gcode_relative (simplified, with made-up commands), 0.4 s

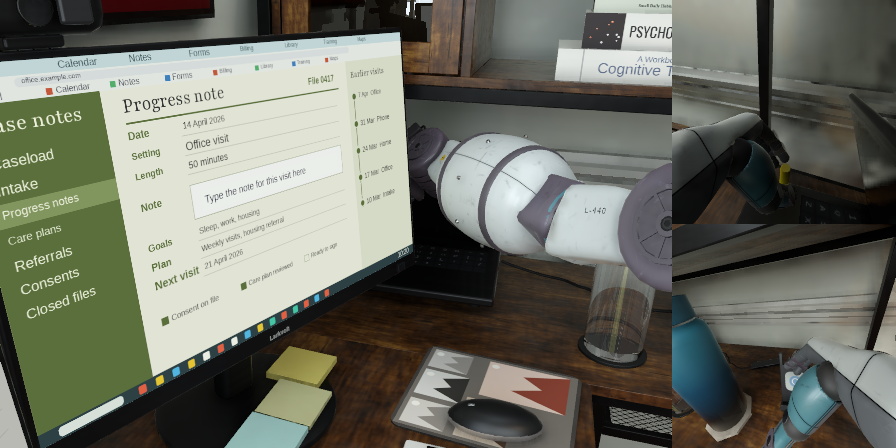R 347 -140 130, 42 46 -78, 74 -67 0, 119, tips 21 -14 152, 30 130 154, 6 130 155. L 974 362 89, 58 -8 -81, -24 -97 -7, 38, tips 21 -29 153, 30 -87 155, 6 -88 154. Camera 44 820 490, 84 -42 -35, -44 -90 1

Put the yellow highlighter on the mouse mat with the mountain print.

T1 G91 G1 X0.0 Y0.1 Z0.0
T2 G91 G1 X-0.1 Y0.2 Z0.0 A0.0 B0.0 C0.0 S23.7
T2 M100 (thumb) -0.1 -6.1 -0.1
T2 M100 (index) 0.0 4.9 -0.2
T2 M100 (middle) 0.0 4.7 -0.3
